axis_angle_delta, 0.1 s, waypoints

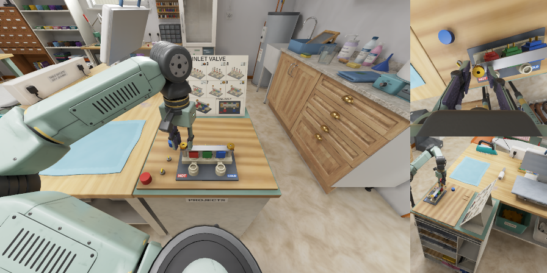R 557 72 107, 0 1 -100, -27 -96 -1, 34. Base. Head 0 43. Camera 239 0 434, 73 0 -68, 0 -100 0

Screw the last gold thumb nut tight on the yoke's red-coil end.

position: 0.0 0.0 0.1; rotation: 0.00 0.00 1.00 42.7
base: 0.0 0.0 0.0
head: -0.1 0.0
